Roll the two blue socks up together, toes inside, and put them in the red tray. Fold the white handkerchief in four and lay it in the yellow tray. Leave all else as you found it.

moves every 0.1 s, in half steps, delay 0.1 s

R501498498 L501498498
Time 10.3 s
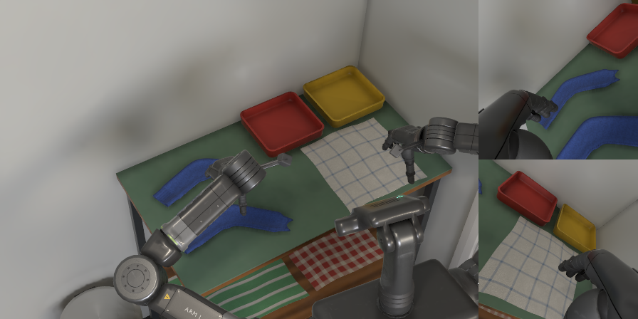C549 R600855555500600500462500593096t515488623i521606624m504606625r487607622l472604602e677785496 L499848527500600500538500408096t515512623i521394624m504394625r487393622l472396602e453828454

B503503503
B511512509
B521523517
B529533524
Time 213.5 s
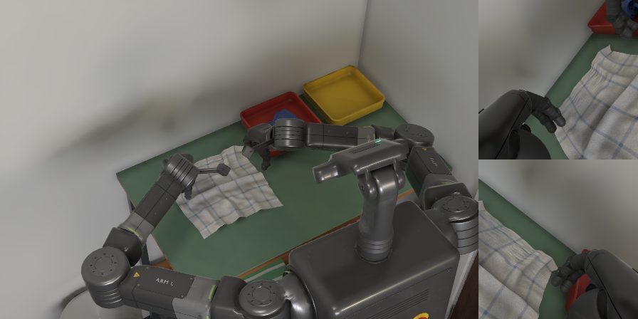C549 R514875576498600504450495587046t515516624i523577625m506577625r490540566l478539560e606843556 L469875553499600505512505401046t515484624i524423625m506423625r490460567l479461560e438827455

R494548500497502497500e491514493 L503548505496480499500e511518522
R491560502495502496500e489518493 L502560507496476499500e513522527
R493558502e492522492 L500558506496480501500
R496546501498500499500 L503546503496488501500
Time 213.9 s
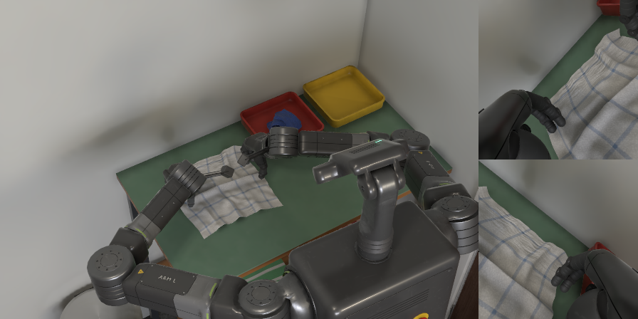C549 R512886577500600501451499587046t515516624i523577625m506577625r490540566l478539560e604846555 L469887554500600502527502404046t515484624i524423625m506423625r490460567l479461560e439830459

R500528500 L502526501498494499500
R502514499 L502516499
R502506499
hold
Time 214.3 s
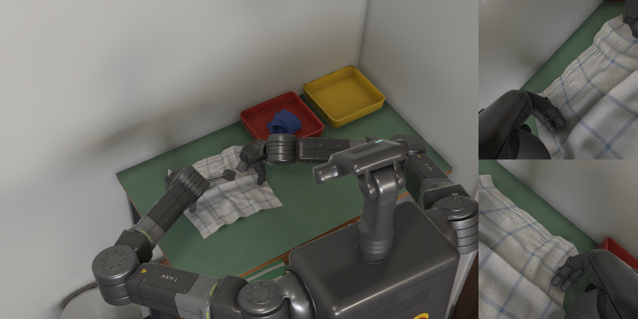C549 R512892577500600501451499587046t515516624i523577625m506577625r490540566l478539560e604849554 L469892555500600500531500405046t515484624i524423625m506423625r490460567l479461560e441834461

hold
R501504498t500505500i500495500m500494500 L502502499t500494500i500506500m500505500
R501502498t500511500i500490500m500489500 L504502499t500488500i500511500m500511500
Rt500512500i500489500m500488500 Lt500488500i500512500m500512500
Rt501511500i500489500m500489500 Lt501488500i500511500m500511500
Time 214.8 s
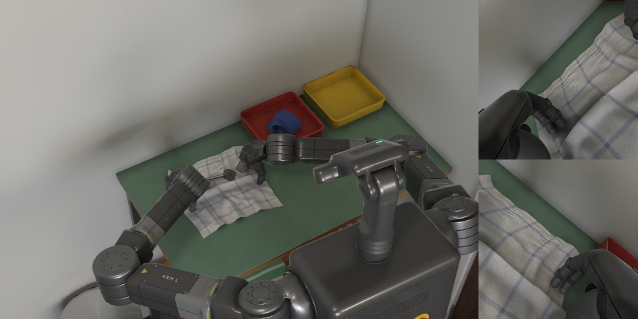C549 R511892577500600501451499587038t514519624i523572625m506572625r490540566l478539560e603849554 L469892555500600500531500405037t514480624i524428626m506428625r490460567l479461560e441834461

Rt501509500i500496500m500495500 Lt501493500i500506500m500505500
Rt501503500i500496500m500496500 Li500504500m500504500
Rt500504500 Li500501500m500501500
Rt501506498i500497499m500496498 Lt502485495i499508497m500507497r500500498l500500498
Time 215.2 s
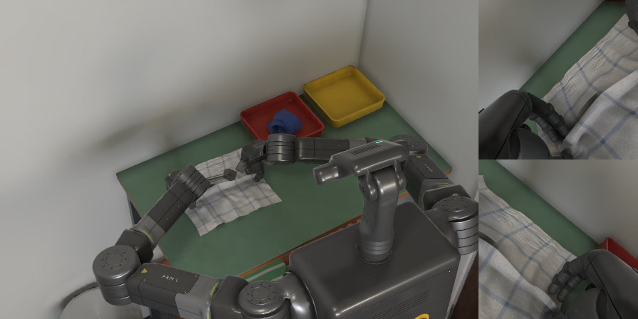C549 R511892577500600501451499587018t515530624i523563625m506562625r490540566l478539560e603849554 L469892555500600500531500405019t515472625i524438626m506438625r490460567l479461560e441834461

Rt502521493i499490497m500490496r500500498l501500498 Lt503472490i498514495m499513494r500500497
Rt504530487i498486495m499485493r500500497 Lr500500497l501500497
Rt502520492i498490497m499490496r500500497l501500497 Lt501488496i499506498m500506498r500500497
Rt501511496i499494498m500494498r500500497 Lt501492497i499505499m500503499r500500497l501499497
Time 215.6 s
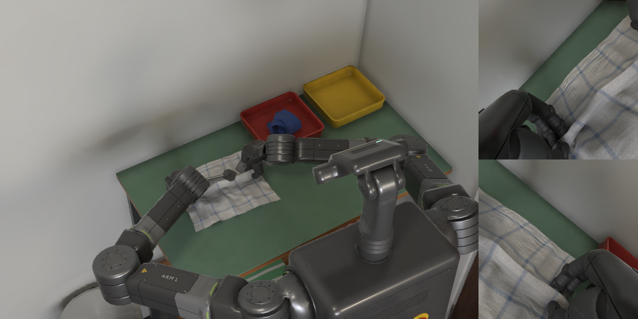C549 R511892577500600501451499587000t517544620i523556623m506554622r490540564l479539558e603849554 L469892555500600500531500405000t516459621i524445624m506446622r490460564l479461557e441834461

Rt500505499i499496499m500497500r500500497l501500498 Lt500496499i499504500m500502500r500500497
Rt500501500i500497499m500498500r500500497l500500498 L501500498t500499500i499503500m500501501r500500497l500500498
Rt499499501i500498500m500499500r500500497l500500498 L499500498t499500501i500502500r500500497l500500498
Rt499497501l500500498 Lt499501501i500501500m500500501l500500498
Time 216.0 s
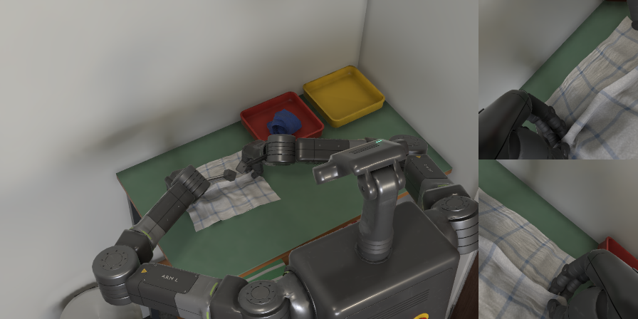C549 R511892577500600501451499587000t517543621i523556624m506553623r490540561l479539555e603849554 L469892555500600501531501405000t516460622i523446625m506445624r490460560l479460555e441834461

Rt499497502i500500501m500501501r500501498l500501498 Lr500499499l500499499
Rt499497501r500502499l500501499 Lt500501500r499498500l500499501
Rt499497501r499502501l500501501 Lt500501500r500499502l500500502
R504500501r500500502l500500502 Lt500502500r500500503l500501502
Rr500500503l500499503 Lt500502501i500499501l501501502
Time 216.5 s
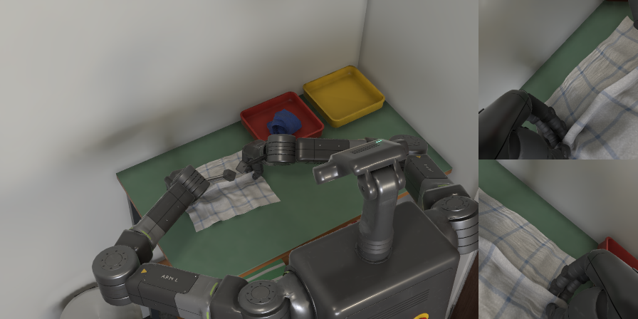C549 R511892577500600501451499587001t516539623i523555625m506554624r490541558l479540553e603849554 L469892555500600501531501405001t515462623i523447625m506445625r490459559l478459554e441834461

R502500499t499498501r500499503 Lr500500502l501501502
Rl501500502 Lr500500502l500500502
Rr500500502 Lr500500502
Rr500500502l501500501 Li500499500l500500501
Rt500504499i500498500m500498500 Lt500495498i500502499m500503499
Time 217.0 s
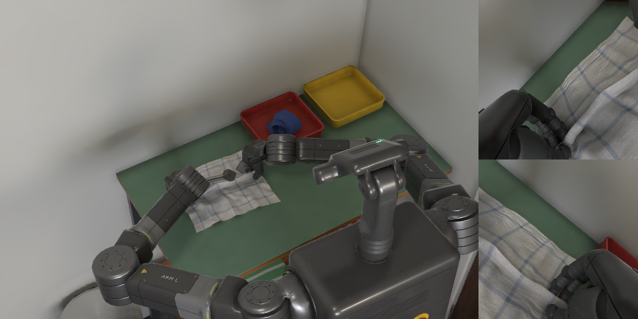C549 R512892577500600501451499587002t515538624i523556625m506554624r490541563l479540557e604849554 L469892555500600501531501405002t515463624i523447625m506445625r490459563l478460557e441834461

R499500498t501511496i499495498m500495498r500500499l500500499 L502502499t501488496i499506498m500506498r500500498l501500499
Rt502518493i498491497m500491496r500500497l500500498 L504500499t502481493i498509497m500509496r500500497l501499498
Rt502517493
Ri499492497r500500497l500501498 Li498509496m499508496r500500497l500500498
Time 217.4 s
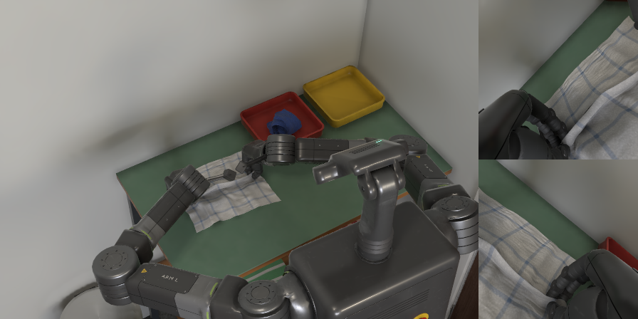C549 R511892577500600501451499587000t516541623i523554624m506552624r490541562l479540556e603849554 L469892555500600500531501405000t515461623i523448625m507447624r490459561l479460556e441834461

Rm499492496r500500497l501501498 Lt502481493l500500498
R501496498l500501498 L502496499502500501500m499509496r500500497l500500498
R501488498501500502500i498492497r500501497l500501498 L502490499l500499498
R502476499505500504500l500500498 L501476498506500502500i498510496r499499498l500499498
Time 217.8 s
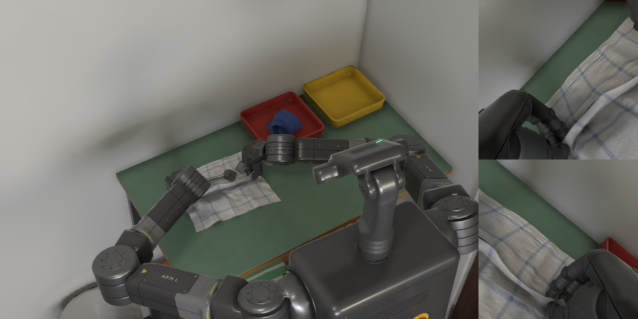C549 R511892576500600501451499587000t516541623i524554625m506551624r490541559l479541553e603849554 L469892555500600501531501405000t515460624i523447625m507447625r490459559l479460553e441834461

R504462499507500504500l500501498 L501462496507500504500t502481492i498511496l500499498
R502456499507500504500r499501499 L503456497509500505500r500499499
R502456499507500504500 L502456499510500503500m498509495r500499499
R502466499507500504500r499501499 L501464498506500502500m498509495
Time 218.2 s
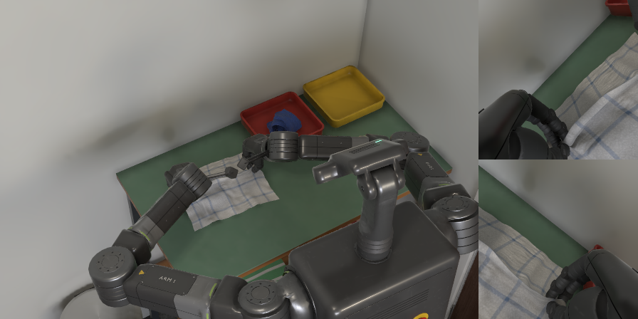C549 R511884577497600506451493587000t516541623i523554625m506551624r490542556l478542551e604848554 L469884555497600507531507405000t515460623i524448625m507448625r490458557l478459551e440832459

R502476499 L501476498504500501500r500499499
R502486499502500501500t501517493 L502486499
Rr500501500 L502492499502500501500
Ri498491496
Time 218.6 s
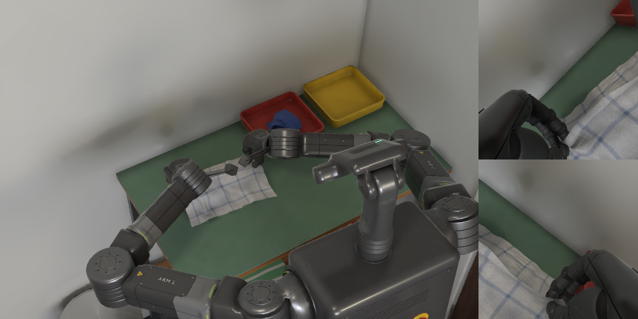C549 R511880577495600509451490587000t516542623i523554625m506551624r489543556l478542551e605846555 L469880555497600509531510406000t514460623i523448625m506448624r490457556l478459551e439831458

hold
hold
R501498498e498516493
Re491544479
Re486562467
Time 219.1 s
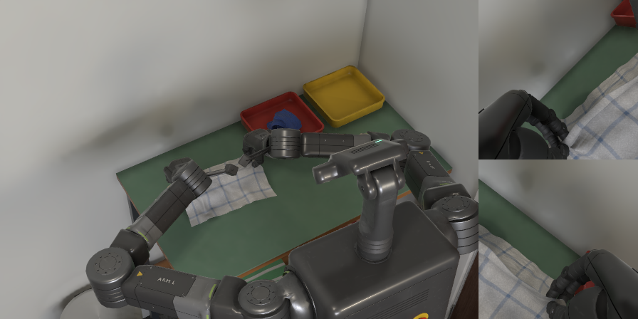C549 R511880577495599509451490587000t516542623i523554625m506551624r490543556l478542551e604847555 L469880555497599510531510406000t514460623i523448625m506448624r490457556l478459551e439831457

R502498499502500501500e483566462
Re478562459
Re475560454
R502498501e470556450
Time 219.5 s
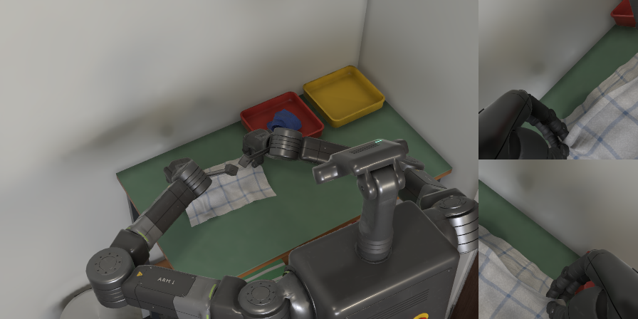C549 R511880576495599509451490587000t516542623i523554625m506551624r490543556l478542551e601861547 L469880555497599510531510406000t514460623i523448625m506448624r490457556l478459551e439831457

Re467552447
Re468542452
hold
hold
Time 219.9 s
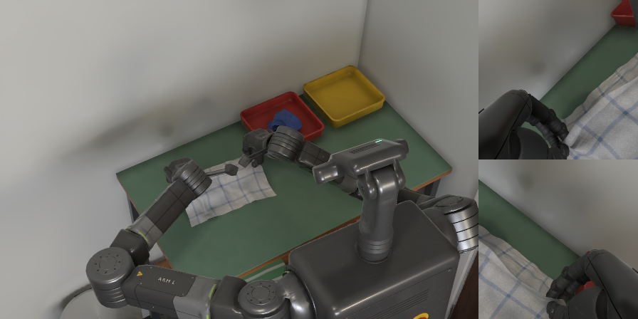C549 R511880577495599509451490587000t516542623i523554625m506551624r490543556l478542551e594871536 L469880555497599510531510406000t514460623i523448625m506448624r490457556l478459551e439831457

hold
R502498499
R502494499 L502494499
R505486497501500502500 L505486497504500501500
R508472494505500504500e512488516 L508470494505500504500
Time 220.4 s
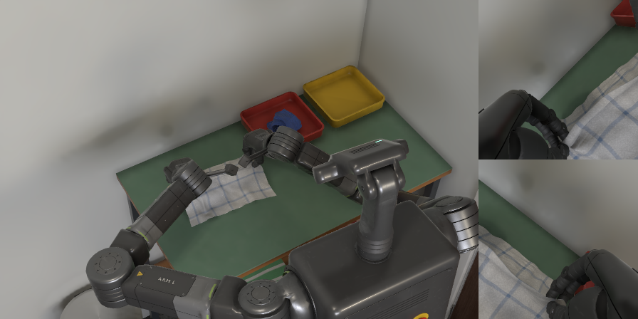C549 R511880577495599510451489587000t516542623i523554625m506551624r490543556l478542551e594872536 L469880555497599510531510406000t514460623i523448625m506448624r490457556l478459551e439831457

R513454491509500505500e522474533 L513454491509500505500
R517440490511500507500e527466539 L517440490512500503500
R524436490512502508500e522474527 L521438491513502504500
R531442494512502508500e520486516 L528440497513502506500
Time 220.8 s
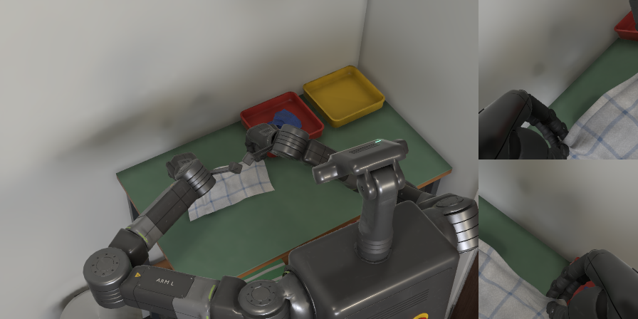C549 R514869575491598516452481586000t516542623i523554625m506551624r490543556l478542551e599866542 L472869553494598517531518407000t514460623i523448625m506448624r490457556l478459551e438827455

R545454504511504505500 L543452510513504504500
R562466515511508505500 L558466524513508504500e513494537
R575476521511510505500 L569476536512510503500e521496551
R582484525509510505500 L576482540510510503500e528504557
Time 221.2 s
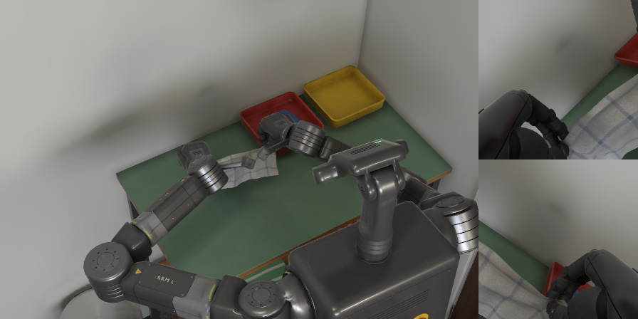C549 R522861576488596525456472585000t516542623i523554625m506551624r490543556l478542551e604866544 L479861556492596527527528408000t514460623i523449625m505448624r490457556l478459551e439826459

R584486527509510505500 L576486542510510503500e533508561
R577490528509508505500 L572490541510508503500e534508557
R570494532507504504500 L568494540508506502500e538508558
R563498534506502502500e560506485 L562498538506502502500e539508554
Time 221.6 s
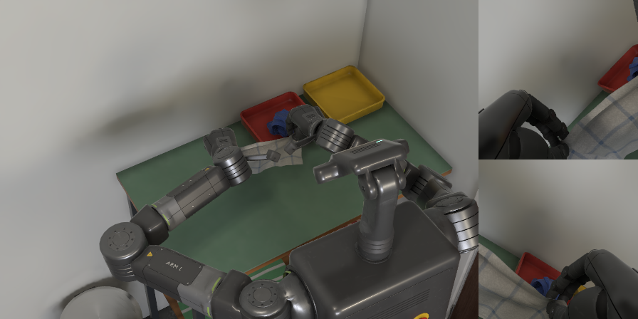C549 R539858583486594532463465586000t516542623i523554625m506551624r490543556l478542551e620867543 L495858565492594534520535408000t514460623i523449625m505448624r490457556l478459551e446827472

R559504535504502501500e553508481 L559504535506500502500e540510550
R552510531504500501500 L550510530506500502500
R540520521504500501500 L538520521
R525530507504500501500 L527530507504500499500
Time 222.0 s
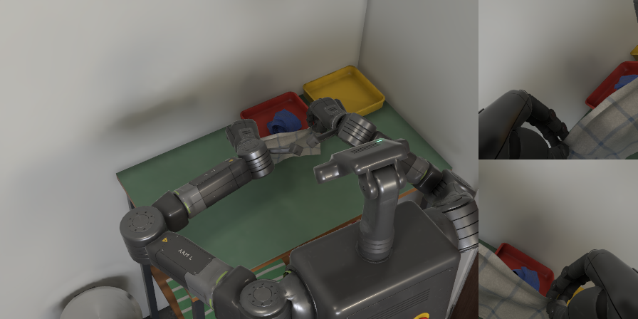C549 R552859591485592535464462585000t516542623i523554625m506551624r490543556l478542551e633868540 L508859574491592537518538409000t514460623i523449625m505448624r490457556l478459551e454829483

R515538492504500501500 L517540492506500500500
R510544478504500501500 L509546475
R512546466 L510546465e495528486
R513544460502500501500 L513544462504500501500e495526486
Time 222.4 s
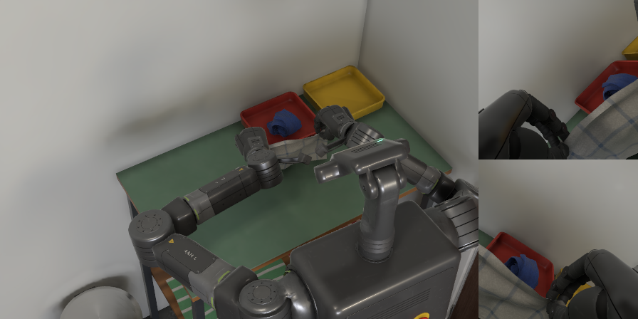C549 R556868590484591538465459584000t516542623i523554625m506551624r490543556l478542551e640871534 L512868573491591540518541411000t514460623i523449625m505448624r490457556l478459551e457836484

R514544458502500501500 L514544458
R514542458502500501500 L514542458
R514540456502500501500 L514540456502500501500
R515540454502500501500 L515540454
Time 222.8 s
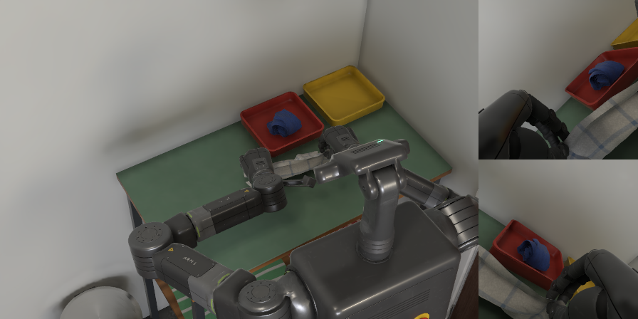C549 R560877582484591539465458584000t516542623i523554625m506551624r490543556l478542551e647875525 L515877565491591542518542411000t514460623i523449625m505448624r490457556l478459551e456842480

R515536454502500501500 L517536455502500501500
R516530457502500501500e531504463 L516530457e502524486
R516524457504500501500e530500465 L516526457502500501500e502520486
R514518458e526502466 L514520458504500501500e500518485
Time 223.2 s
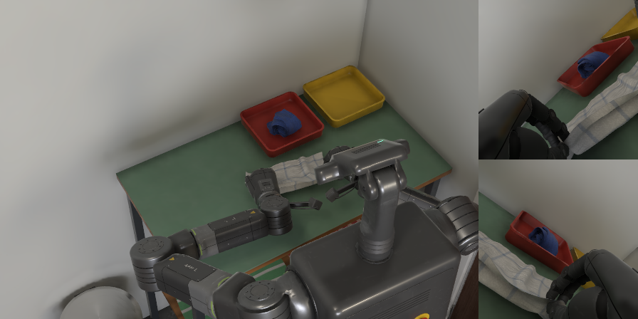C549 R563886572483590540465456583000t516542623i523554625m506551624r490543556l478542551e654878516 L519886556491590543518544412000t514460623i523449625m505448624r490457556l478459551e457849477

R513516460502500501500e521502468 L513514460504500501500e501518488
R512512466504500501500e520502472 L512510466e501516490
R508506477e514500481 L508508477502500499500e502512492
R504502487e508500488 L504504487
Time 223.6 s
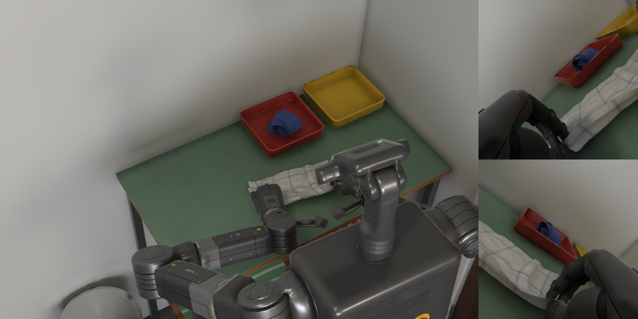C549 R566889564482588543466453581000t516542623i523554625m506551624r490543556l478542551e659878509 L522889547490589545517546413000t514460623i523449625m505448624r490457556l478459551e457853474

R502500494e504500495
Re501500498
hold
hold
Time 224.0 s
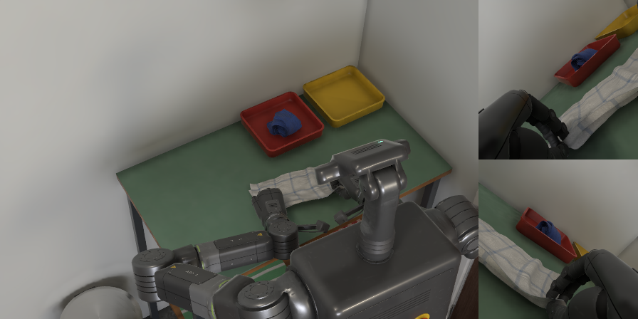C549 R567890563482588543466453581000t516542623i523554625m506551624r490543556l478542551e660878508 L522890546491588546518547413000t514460623i523449625m505448624r490457556l478459551e457853473

L501500498
hold
R496500499
hold
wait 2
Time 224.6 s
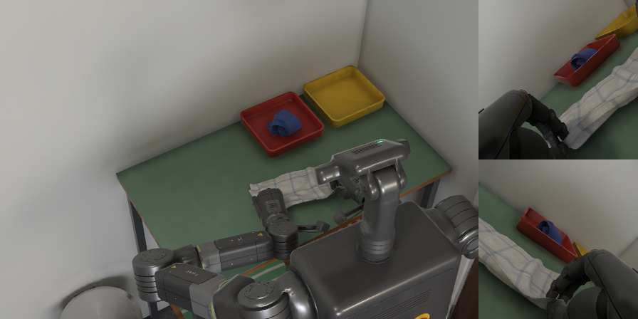C549 R566890563482588543466453582000t516542623i523554625m506551624r490543556l478542551e659878508 L522890546491588546518547413000t514460623i523449625m505448624r490457556l478459551e457853474

Re498506493
Re488522470
Re475536447
Re469540440
Re465538438
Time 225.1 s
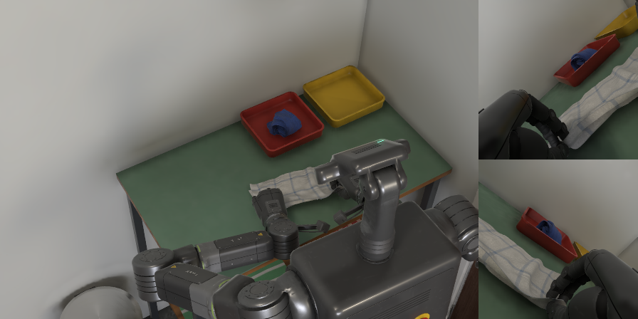C549 R566890563482589543466454582000t516542623i523554625m506551624r490543556l478542551e657882502 L522890546491588546518547413000t514460623i523449625m505448624r490457556l478459551e457854474

Re459536439 L498498499
R500498500502502501500e469524454
Re485510479
hold
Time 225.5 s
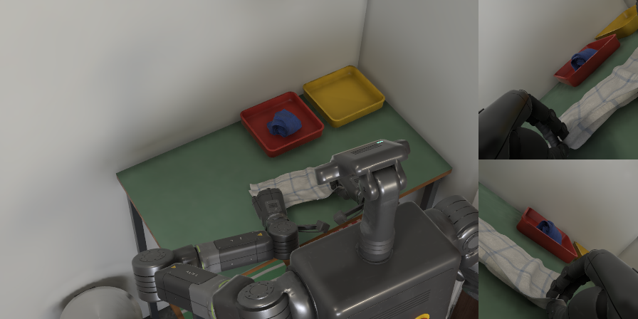C549 R566890562482588543466453582000t516542623i523554625m506551624r490543556l478542551e649889490 L522890546491588546518547413000t514460623i523449625m505448624r490457556l478459551e457854474

hold
R498498499t501515494i499492497m499494497 Lt503483493i498508496m500508496
R498498499498500499500t500503498i500502500m500504500r500499502l501499502 Lt502495497i500498499m501497499r500501502l500501501
R498496499t499484501i501517501m501520502r501496505l501497504 L501496498498500499500t501515501i500483501m501482501r500501503l500501503
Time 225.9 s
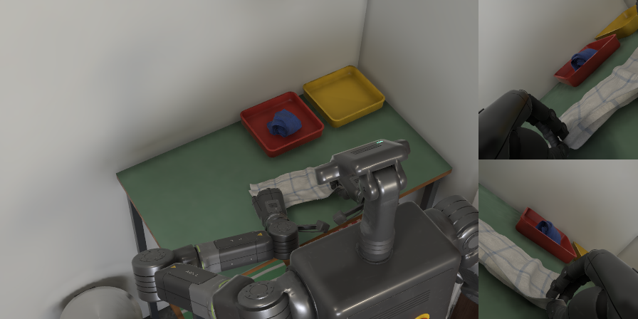C549 R566890563482588544466453582000t516541623i523554625m505551624r490543556l478542551e649890489 L522890546491588546518547413000t514460623i524448625m506448624r490457556l478459551e457854474

R500496500496500499500t499473502i500519501m501524502r500498508l501498507 Lt501526501i500479501m500479501r500501506l500501505
R501496498t499474502i501521500m500523501 L500494500496500501500t500526502i500479501m500478501r500501505l501501504
R501494498496498499500i500512500m500512500r500500504l500500503 Lt500515500i500486499
R501498498497500497500t500488500r500500502l500500502 L501498498496500499500t500510500r500500502l500500502
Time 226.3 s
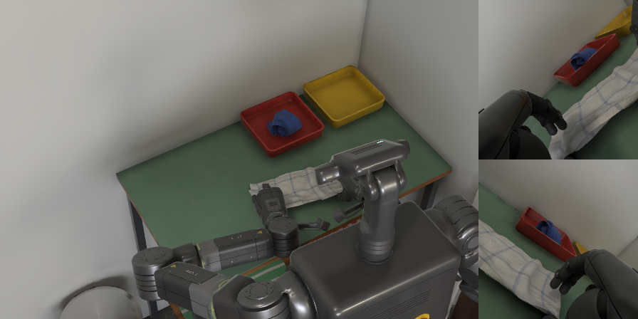C549 R566889562483589541466455583039t515522624i524576625m506577625r490541564l479540558e648890491 L522889546490589544518545412040t515480624i524426626m506424625r490459562l478460556e457853474

R498498499497500497500t500489500r500500502 L501498498496500499500t500509500i500497500r500500502l500500502
R499498498496500499500t500490500r500500501 L498498499494500498500
R501498498494500498500t500491500 L500496500494500498500t500507500r500500502l500500502
R501496498493500496500t500492500 L501496498494500498500t500506501
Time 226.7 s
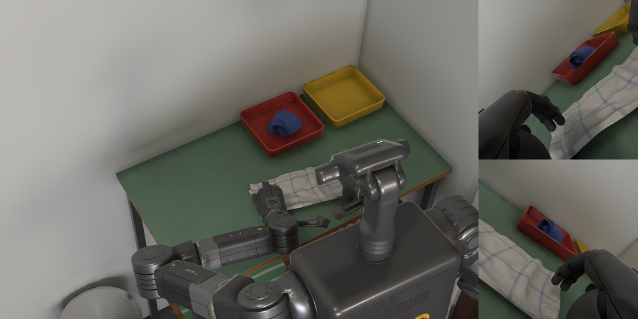C549 R566888562484591539465458584050t515515624i524579626m506579625r490540566l479539559e647890493 L522889545491591541518541411050t515486624i524421625m507420625r490459564l478460558e457852475

R501494498491500495500 L501494498492500498500r500501501
R499494498489500495500 L501492498488500497500t500502501r500501501l501501501
R501490498487500494500t500502501 L501490498486500498500t500498500
R501488498485500494500t500505501 L499488498484500498500t500496500
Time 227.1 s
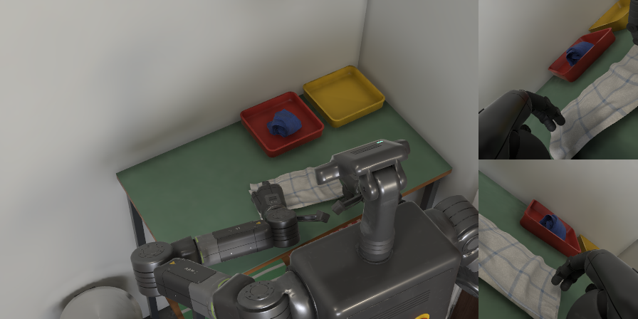C549 R567888562487594532464466587056t515508624i524579626m506579625r490540566l479539559e645890497 L523888545493594534519535408055t515491625i524421626m507420625r490460566l479461560e457851476

R500484500485500494500t500506500 L498484499483500495500t500496500
R498476506483500493500t500504500 L495478503483500495500t500497500e496470513
R499470510481498493500 L493470509480502497500
R499468512482492491500 L492468514480506499500
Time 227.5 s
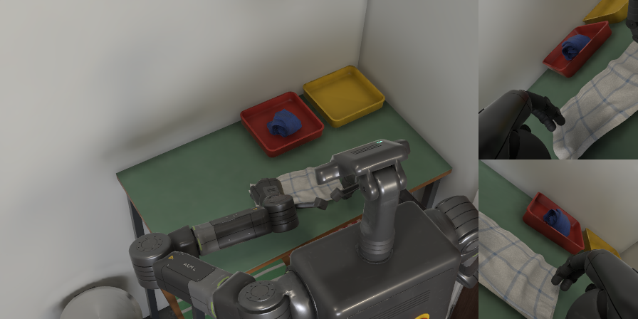C549 R567884562491598520463478590051t515514624i524579626m506579625r490540566l479539559e639890505 L522884545495598521519522404051t515486625i524421626m507420625r490460566l479461560e456846478

R497468510484484491500 L491468518482514497500
R496474505488468492500 L492474523488530499500
R494482500493452494500 L494482528491544502500
R493486494497442495500 L497488532493554502500
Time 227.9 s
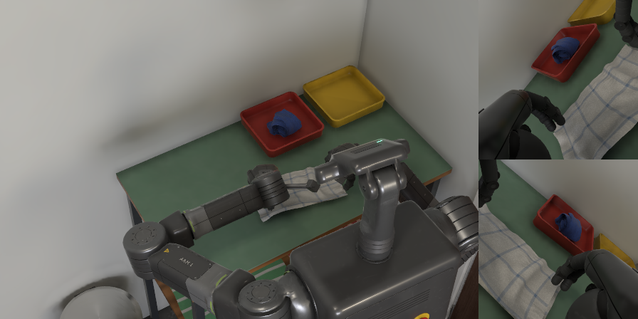C549 R566879563495600509446490583050t515514624i524579626m506579625r490540566l479539559e635886516 L521879549498600510503510401050t515486625i524421626m507420625r490460566l479461560e454839479

R492490492497436495500 L497490534496558501500
R489492493497434495500 L497490534496560501500
R489492493497434497500 L497492534495560503500
R490490491497434497500e504476530 L497492534496562501500
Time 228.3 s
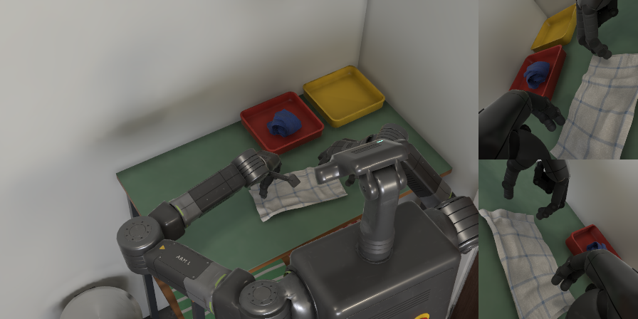C549 R564877562497600505413495549050t515514624i524579626m506579625r490540566l479539559e641880523 L520877557500600505461505408050t515486625i524421626m507420625r490460566l479461560e452833479

R492490492497434497500e493478533 L497492534496560501500
R490492491497436497500 L497490532498558501500
R492492492497442497500 L498492529498554501500
R494494492499456498500 L501494519498540501500
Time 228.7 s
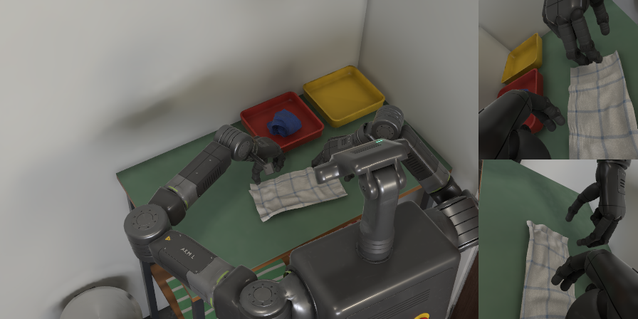C549 R563875561498600501400498504050t515514625i524579626m506579625r490540566l479539559e640875530 L520875564501600502426502432050t515486625i524421626m507420625r490460566l479461560e455829484

R495494495501470498500 L501494511499528502500
R497496495501486498500 L499496504500514500500
hold
hold
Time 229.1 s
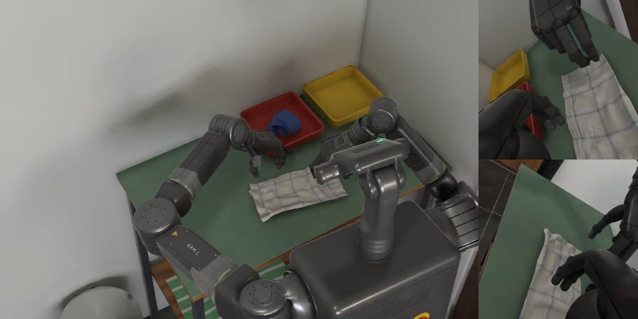C549 R562875560499600500401499485050t515514624i524579626m506579625r490540566l479539559e638872534 L520875567501600500416501446050t515486625i524421626m507420625r490460566l479461560e460830488

hold
R501498498
hold
R501498496 L497498497
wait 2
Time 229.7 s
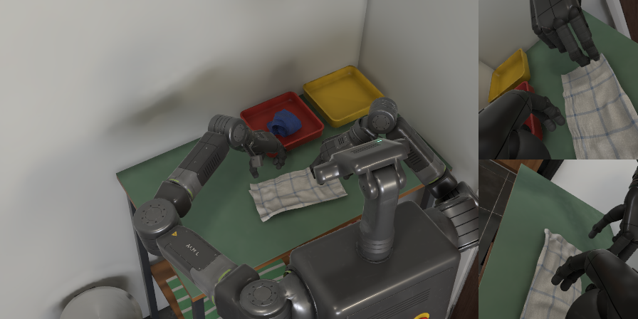C549 R562875560499600500401499485050t515514624i524579626m506579625r490540566l479539559e638872534 L519875567501600501416501446050t515486625i524421626m507420625r490460566l479461560e460830488

hold
R491502495500496500500 L508502500500504500500
R478508490502494501500 L520508503500508500500
R461516485502490501500 L537516510498514499500
R448522479502486501500 L550524514498520499500
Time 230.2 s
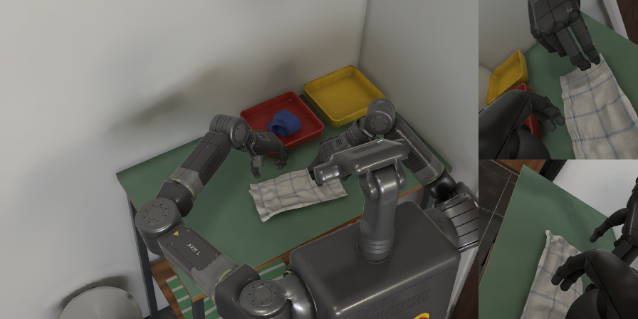C549 R560876559499600500401499483050t515514625i524579626m506579625r490540566l479539559e637873534 L521876567501600500414501449050t515486625i524421626m507420625r490460566l479461560e461831490

R440528477504482501500 L556530515498522499500
R440534477504482501500 L556534515498522499500e559514535
R453538481504486501500 L545538510499516498500e550514528
R468538487501492502500 L529538506499512498500
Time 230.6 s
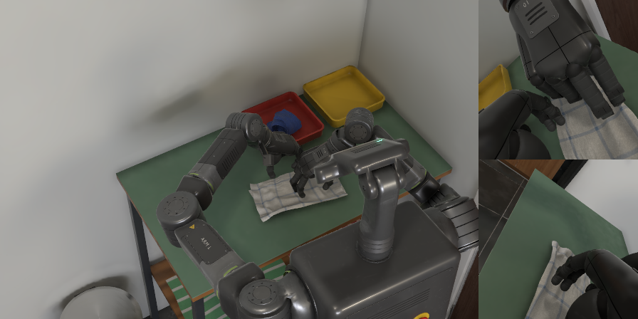C549 R548883555499600502404500471050t515514624i524579626m506579625r490540566l479539559e628875534 L533883571501600498407500463050t515486625i524421626m507420625r490460566l479461560e473835497

R484536491 L514536502
R493530494502498501500 L506530500
R499520498 L501520498
R500510500 L499508498
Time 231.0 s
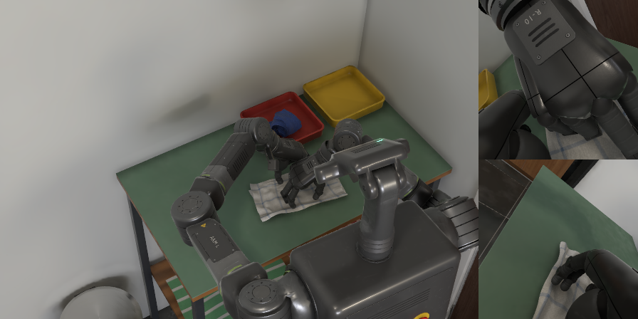C549 R544891554498600503406499467050t515514625i524579626m506579625r490540566l479539559e626878532 L537891572502600497405501468050t515486625i524421626m507420625r490460566l479461560e479838499

R501504498 L499506498
hold
hold
L497506497500500500500
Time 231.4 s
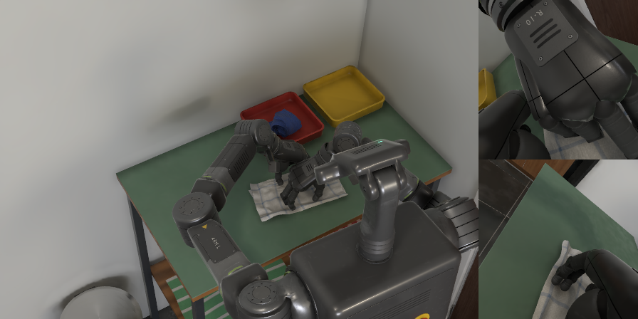C549 R544892554498600504406499467050t515514624i523579626m506579625r490540566l479539559e627878531 L537892572502600497405501468051t515487625i524421626m506421625r490460566l479461560e479839499

Rt500503500i500497500m500497500 Lt500497500i500503500m500502500
Rt500508500i500492500m500492500 L497504497t500492500i500509500m500508500
R501502496t500512500i500488500m500488500 L499502496t500488500i500512500m500512500
Rt500512500i500488500m500488500 Lt500488500i500513500m500512500
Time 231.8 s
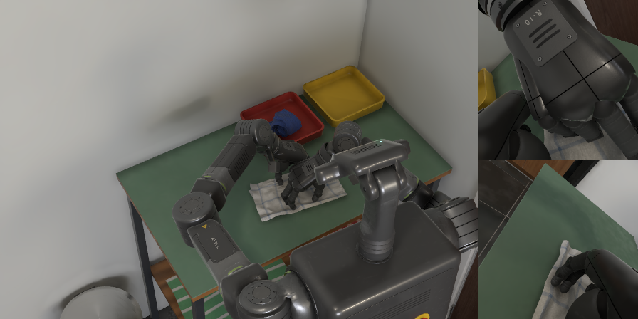C549 R544891554498600504406499467042t515517625i524575626m506574625r490540566l479539559e627878531 L537891572501600497405500468043t515484625i524427626m506425625r490460566l479461560e479839499

Rt500511500i500488500m500489500 Lt500488500i500506500m500511500
Rt500510500i500494500m500495500 Lt500489500i500506500m500505501
Rt500505500i500495500m500496500 Lt500495499m500504500
Rm500499500 Lt500494500
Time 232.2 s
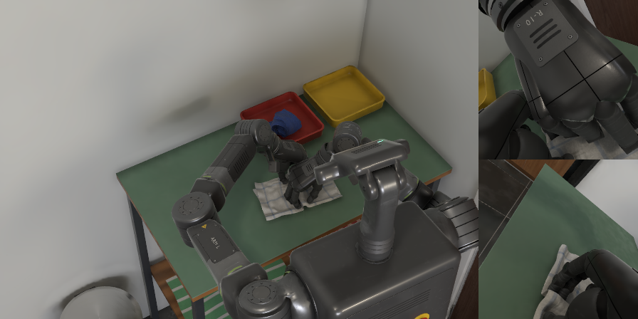C549 R543891553498600504406499467018t515530625i524563626m506562625r490540566l479539559e627878531 L537891572501600497405500468019t515471625i524437626m506437626r490460566l479461560e479839499

Rt502513495i499491497m499492497r500500499l500500499 Lt501486496i499508498m499508497r500499499l500499499
Rt503525490i498485495m499487494r500500497l500500497 Lt503474490i498513495m499513494r500500497l500500497
Rt502520493i498489497m499489496l501500497 Lt503475490i498513495m499513495l501500497
Rt501508498i499496499m500496499r500500497 Lt501491496i499506498m500505498r500500497l501500497
